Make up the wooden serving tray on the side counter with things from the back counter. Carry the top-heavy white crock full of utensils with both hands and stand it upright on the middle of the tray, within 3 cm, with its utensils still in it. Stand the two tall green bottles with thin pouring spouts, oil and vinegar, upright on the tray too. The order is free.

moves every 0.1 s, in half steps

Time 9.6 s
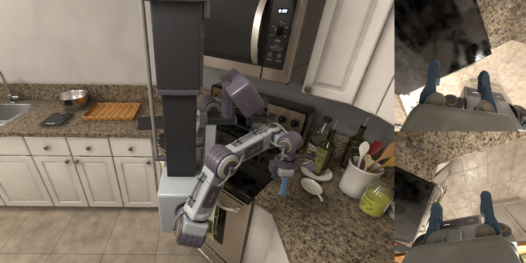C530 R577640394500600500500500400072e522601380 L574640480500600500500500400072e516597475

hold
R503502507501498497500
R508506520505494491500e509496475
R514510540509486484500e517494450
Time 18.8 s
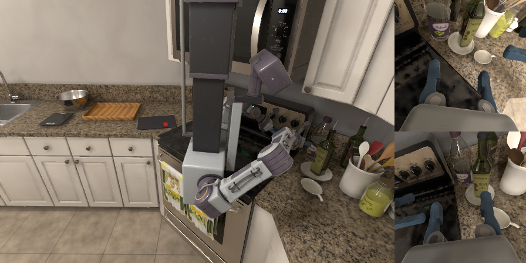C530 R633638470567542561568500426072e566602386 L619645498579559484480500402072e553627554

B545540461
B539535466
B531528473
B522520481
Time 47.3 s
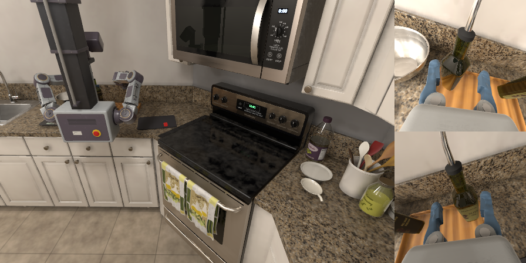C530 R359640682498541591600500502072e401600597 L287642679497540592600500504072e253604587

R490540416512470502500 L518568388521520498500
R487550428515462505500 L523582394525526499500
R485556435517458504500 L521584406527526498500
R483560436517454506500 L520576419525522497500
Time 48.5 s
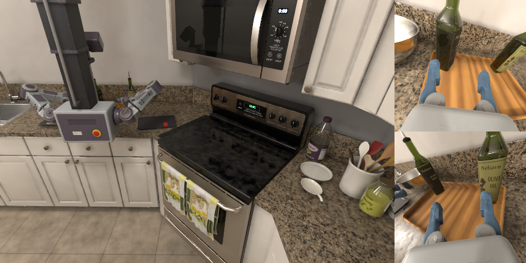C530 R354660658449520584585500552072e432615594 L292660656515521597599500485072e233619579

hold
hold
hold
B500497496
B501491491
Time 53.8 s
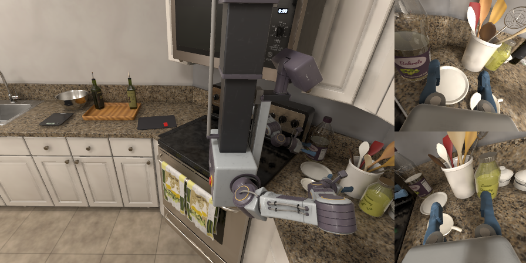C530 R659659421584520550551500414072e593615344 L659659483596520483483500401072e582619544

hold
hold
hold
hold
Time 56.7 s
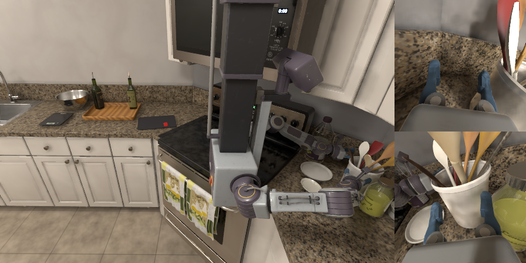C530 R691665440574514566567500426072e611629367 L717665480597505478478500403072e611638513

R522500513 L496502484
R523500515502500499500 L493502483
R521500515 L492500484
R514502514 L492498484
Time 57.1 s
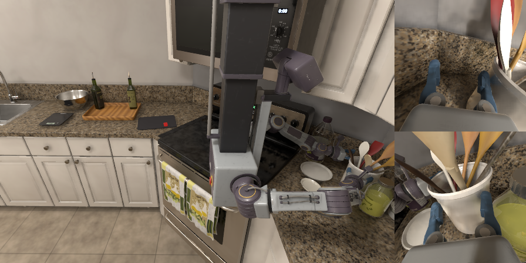C530 R695665442574514566567500426072e612631370 L716665478597505478478500403072e611637513

R510500513 L494500485
R507500512 L497498488
R505500513 L497498488
hold
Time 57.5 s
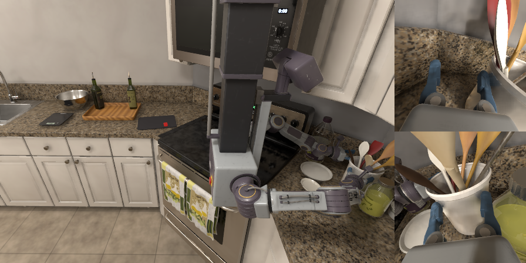C530 R696665442575513565565500424072e613632371 L716665477598505479479500402070e611637512

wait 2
R501498513 L497496488
R501494513 L497492488
R499488513500494500500 L496486489
R497480514 L494480490
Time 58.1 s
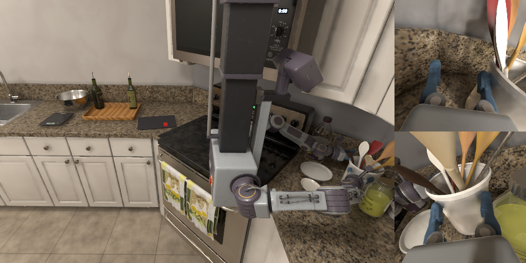C530 R695665442575514564565501424072e613631371 L715665478598506479479501402070e611637513

R491470516 L490470491
R488460518 L486462492
R479456519e492476490 L478456494
R471456520 L470458495
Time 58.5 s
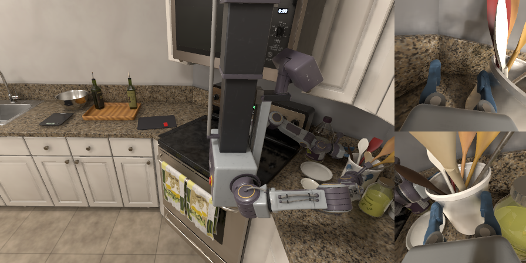C530 R693661443575514564565501424072e611628370 L713660478598506479479501402070e610633515

R462460519 L459460495
R453464518 L453464495e473468541
R446468517 L444468494e470472544
R440472517 L439472492
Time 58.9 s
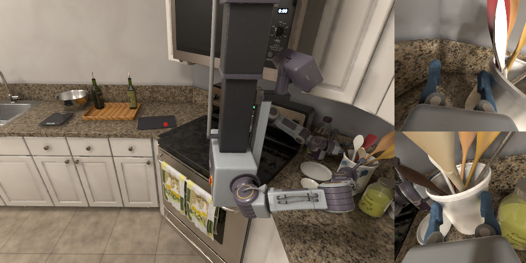C530 R685656444575514564565501424072e609623367 L705656479598506479479501402070e606627521

R438474516 L434474491
R436474517 L434476491
R435474515 L434476491
R435476515 L434476491
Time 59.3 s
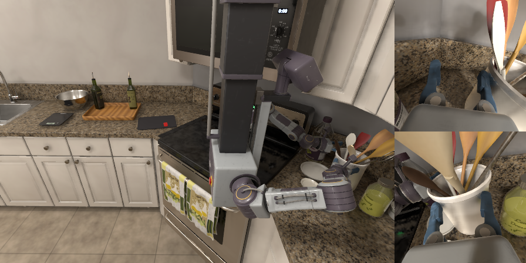C530 R675654445575514564565501424072e605618363 L694653480598506479479501402070e600623528

R435476515 L434476490
R437476514 L434476490
R439476515 L436476491
R441478515 L439476492
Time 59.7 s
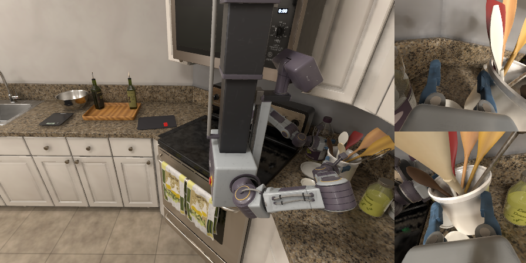C530 R664651445575514564565501424072e602613360 L684651480598506479479501402070e594620533

R450480515 L448480493
R461482515 L458482491
R477486513 L472486489
hold
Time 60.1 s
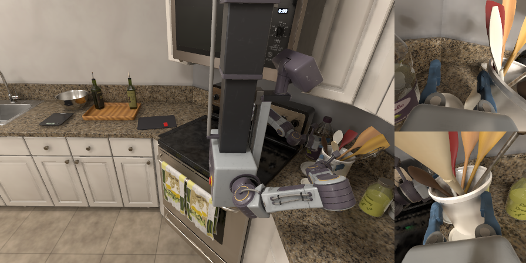C530 R658649445575514564565501424072e599611359 L678649480598506479479501402070e590618537

R498492512
hold
hold
B499500500
B493501502
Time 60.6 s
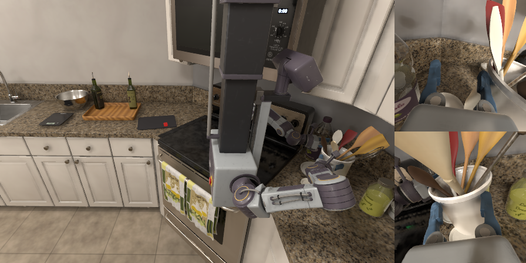C530 R658649445575514564565501424072e599610359 L677649480598506479479501402069e590618537

B482503504
B468505507
L492496490 B456506509
L494496490497504499500 B446507512
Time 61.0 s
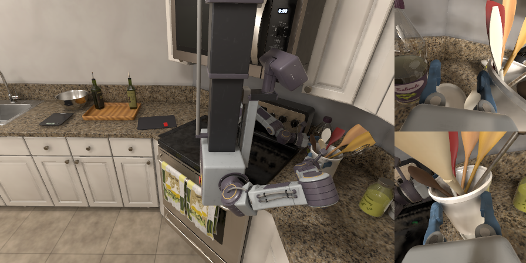C530 R643649450574514566567501425072e589610361 L662649485598506481481501402069e577618539

B439508514
B435508515
B434509514
B436508514
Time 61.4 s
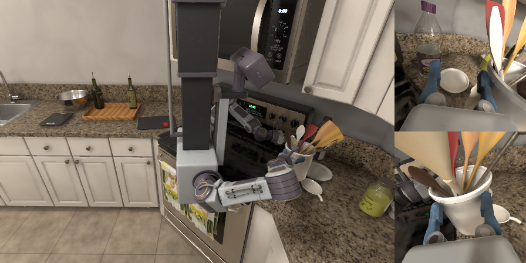C530 R616649457571514569570501428072e566610366 L633649493599506485485501401069e546618544

B442508513
B450507511
B460506509
B472504506
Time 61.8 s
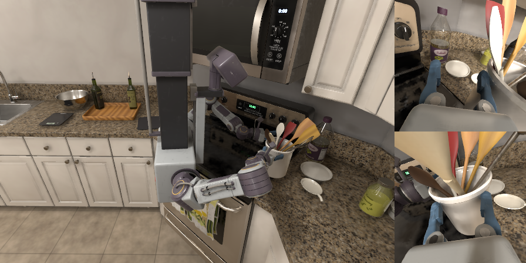C530 R595649462569514571572501430072e546610370 L611649499599506488488501401069e521618547

B486502503
B496501503
B501503507
B501508513
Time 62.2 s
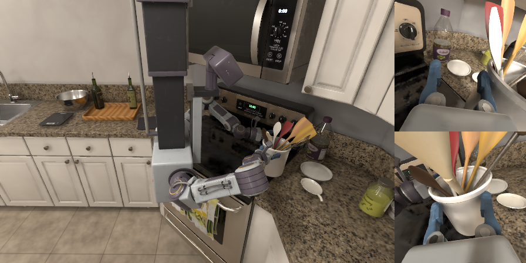C530 R593649464568514572573501432072e544610371 L609649501599506490490501401069e516618548

B500513520
B499517527
B499521534
B500524540
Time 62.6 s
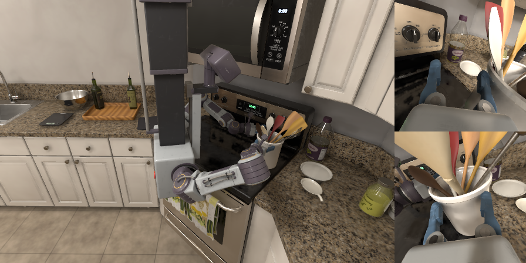C530 R590649481561514578578501438072e548610383 L603649519600506498498501400069e507618557

B500528546
B499532552
B498535557
B498538563
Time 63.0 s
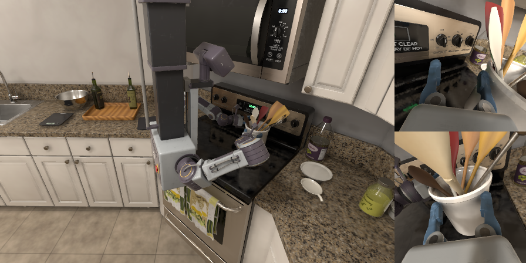C530 R581649512549514586587501451072e554610407 L587649551599506513513501401069e489619573

B499541567
B499544572
B498546576
B497548579
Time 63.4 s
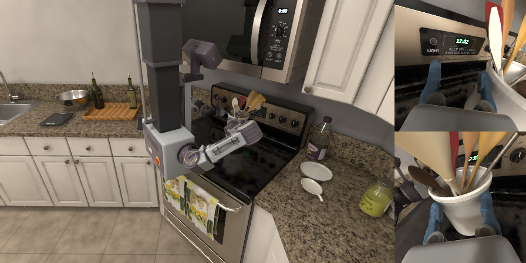C530 R561649551530514594595501470072e557610441 L559649591594506534534501406069e459619591

B497550582
B497552584
B497553587
B497553588
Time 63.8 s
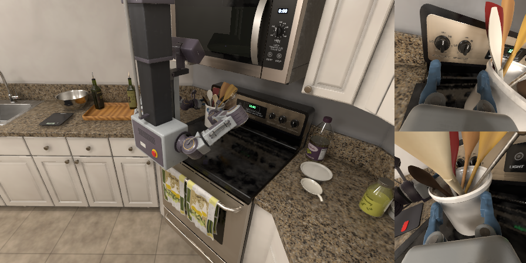C530 R528649589506514599600501494072e551610481 L516649628583506556556501417069e420619603

B497554589
B497554589
B497554589
B497553588
